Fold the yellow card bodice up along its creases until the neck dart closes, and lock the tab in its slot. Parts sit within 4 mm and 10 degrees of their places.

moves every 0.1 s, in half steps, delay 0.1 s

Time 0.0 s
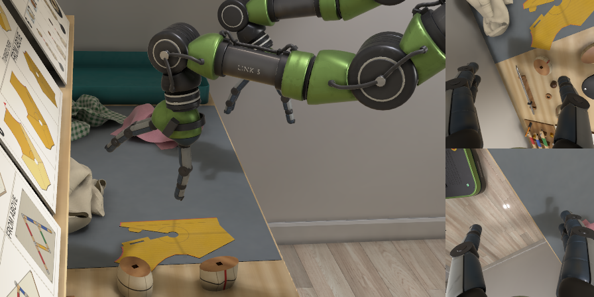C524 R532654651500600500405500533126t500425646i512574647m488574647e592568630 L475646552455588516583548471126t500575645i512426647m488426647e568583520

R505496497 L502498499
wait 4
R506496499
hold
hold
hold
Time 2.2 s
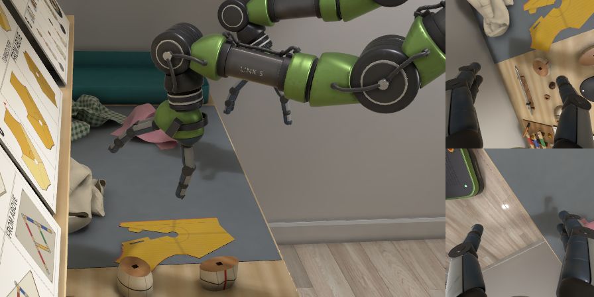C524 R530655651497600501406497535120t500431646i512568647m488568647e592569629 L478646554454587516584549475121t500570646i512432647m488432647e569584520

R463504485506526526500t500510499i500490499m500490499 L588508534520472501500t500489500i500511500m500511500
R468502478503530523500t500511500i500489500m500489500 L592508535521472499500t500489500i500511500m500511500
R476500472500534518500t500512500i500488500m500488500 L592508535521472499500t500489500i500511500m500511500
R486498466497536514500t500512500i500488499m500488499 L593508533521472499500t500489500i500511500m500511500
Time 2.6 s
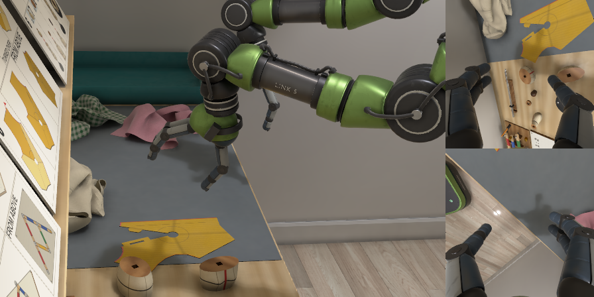C524 R522656648482598506416481551088t500447646i512552647m488552647e597576627 L494648560451585518586551497089t500554646i512448647m488448647e587596517

R493496461494538509500t500512495i500488494m500488494 L593508533521470499500t500489497i500511496m500511496
R500494459492538506500t500512490i500487489m500487489 L591508531521470497500t500489492i500511491m500511491
R505494456491538504500t500512486i500489488m500489488 L589506532523472497500t500488486i500513485m500513485
R509494453489538502500t500508498i500495499m500495499 L587506530523472499500t500492495i500503500m500503500
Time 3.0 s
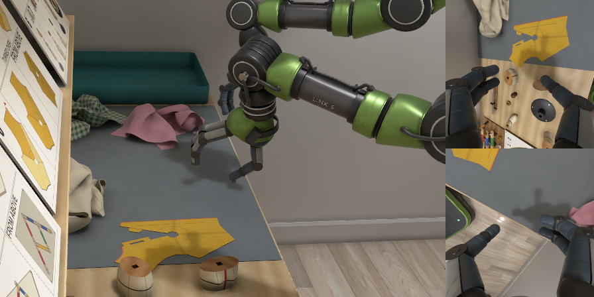C524 R521656641479598507431480569055t500463636i512535636m488535636e602581624 L510649566448583520585549519058t500539638i512464638m488464638e602603513

R512494451488538497500t500501497i500499497m500499497 L586504529521472499500t500487497i500508499m500508499
R516494450487536495500t500504499i500498499m500498499 L584504529521472499500t500497495i500502496m500502496
R518492451487536493500t500515493i500489495m500489495 L582502528521472499500t500492496i500508495m500508495
R523492448488536491500t500501497i500501499m500501499 L580502528523470499500t500485493i500512495m500512495
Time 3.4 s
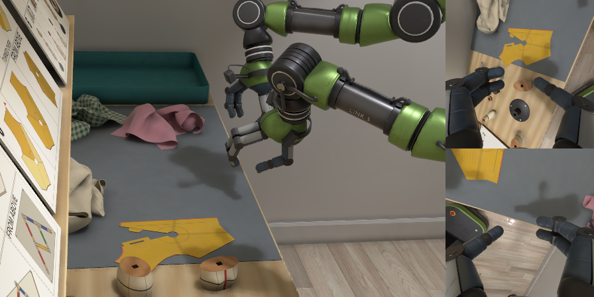C524 R523655634482598505446486583048t500467634i512532635m488532635e605585622 L523650570445581521581545537044t500530633i512469635m488469635e612606509

R525490446488536489500t500506497i500495498m500495498 L580502526522470501500t500502500i500498500m500498500
R530490445489534487500t500493498i500504497m500504497 L579502523522470501500t500508498i500495497m500495497
R532490446489534485500 L579500521520472501500
R533490448489534485500 L577500521521472499500
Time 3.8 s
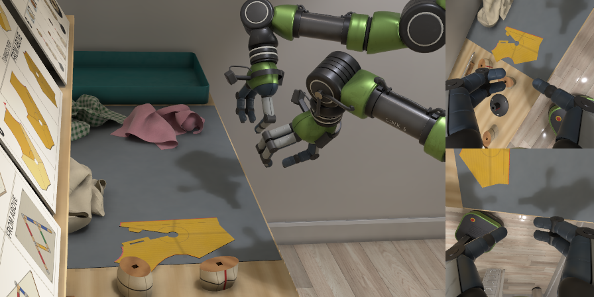C524 R527653625490600501464495593041t500471630i512529631m488529631e609589619 L536650575441578520572539557043t500530631i512470632m488470632e624608503

R533492448489534485500 L578500519521472499500
R524492452493536488500t500499500 L574500518521472499500
R515494456494536490500 L570498515520474501500
R505494462497538495500 L563498513518478500500
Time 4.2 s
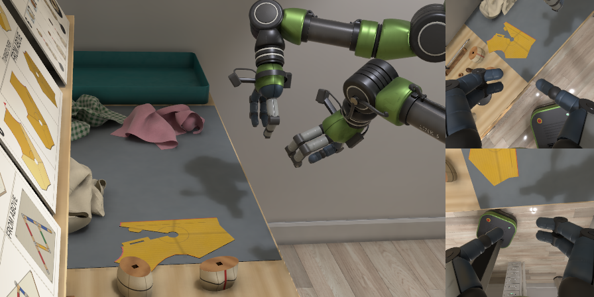C524 R532652615499600497488503599048t500467629i512532630m488532630e615593615 L551650579438576519560530574048t500533629i512468631m488468631e635607493

R500496467499538498500 L553500511516482500500
R497496468498538500500 L541500508512486501500
R496496474498534500500 L532498506510488500500
R496496483500524500500 L522498503
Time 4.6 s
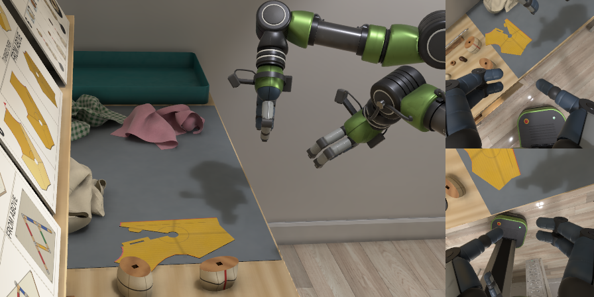C524 R532652609500600496510504599048t500467629i512532630m488532630e619595613 L558650580436574519552524582048t500533629i512468631m488468631e638606487

hold
hold
hold
hold
hold
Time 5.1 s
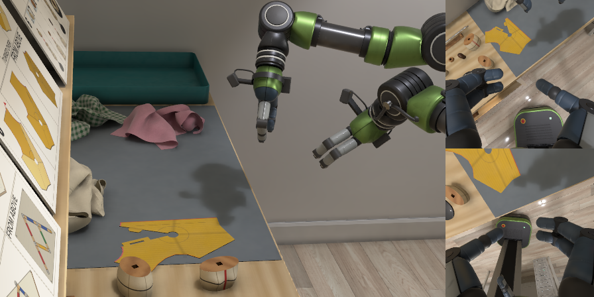C524 R531651608500600496516504599048t500467629i512532630m488532630e619596612 L560650581436574519551523583048t500533629i512468631m488468631e638606486

R504498499 L502500499
hold
R504498499
L502498499
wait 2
B503498502
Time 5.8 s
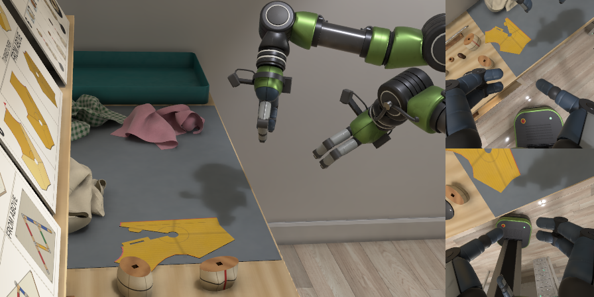C524 R531651608500600497515504599048t500467629i512532630m488532630e620596612 L560650580436574519551523583048t500533629i512468631m488468631e638606486

B510493510
B521487520
B532480530
B542475538
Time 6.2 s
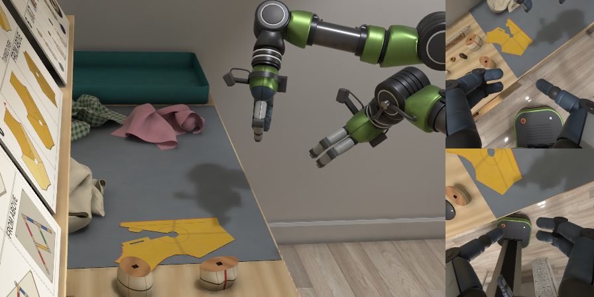C524 R525650607499600497511503599048t500467629i512532630m488532630e610596617 L555649581435574517547523585048t500533629i512468631m488468631e636606492

B549471545
B553468549
B555467551
B554468551
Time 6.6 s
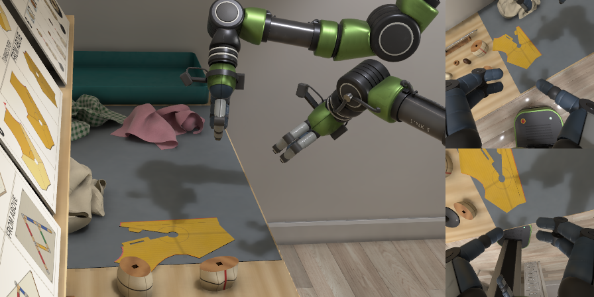C524 R504651608500600496500504600048t500467629i512532630m488532630e590596625 L536650585434574508537523590048t500533629i512468631m488468631e629606504

B551471548
B544474542
B536478534
B526483525
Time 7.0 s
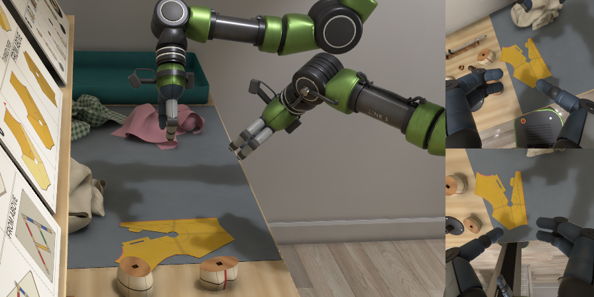C524 R480651603501600496486504599048t500467629i512532630m488532630e563596633 L515650585433574499524523594048t500533629i512468631m488468631e619606518

B516490515
hold
hold
hold
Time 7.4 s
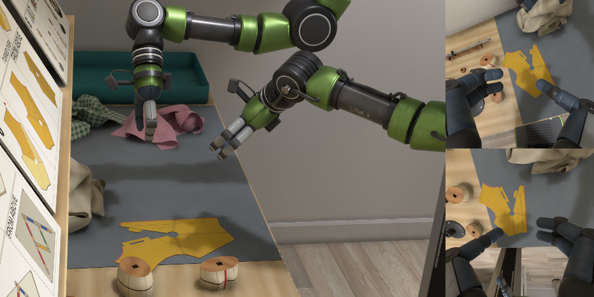C524 R471651601501600496481504598048t500467629i512532630m488532630e554596634 L508650584433574495519523595048t500533629i512468631m488468631e615606522

hold
hold
hold
hold
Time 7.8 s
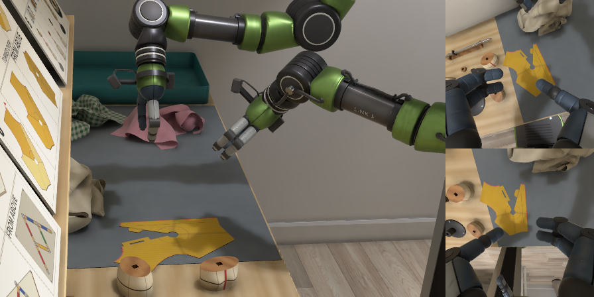C524 R472651600501600497481503598048t500467629i512532630m488532630e553596634 L508650584433574496519523596048t500533629i512468631m488468631e614606522

hold
hold
hold
hold
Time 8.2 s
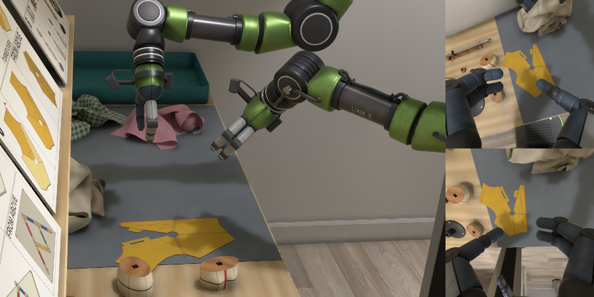C524 R472651601501600497481504598048t500467629i512532630m488532630e553596634 L508650584433574496519523595048t500533629i512468631m488468631e614606522

hold
hold
R502504500 L502504500
R504514501e498514500 L504514501e500516500
